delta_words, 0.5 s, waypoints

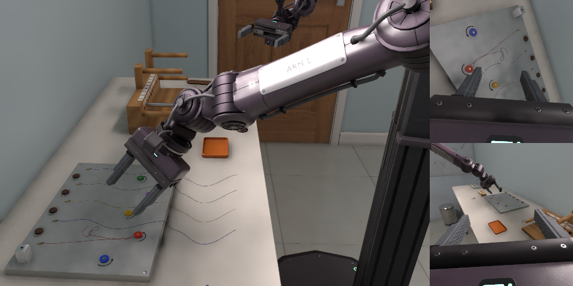R 133 288 1189, -52 7 -85, -85 -10 51, 110. L -162 433 603, -64 76 -10, -69 -50 52, 66. Base. Camera 1327, 0 48 88, 100 0 0

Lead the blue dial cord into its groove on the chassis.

R right 0 L right 69 down 11 away 15 tipnear 21 cw 26 tipright 5 B500500500
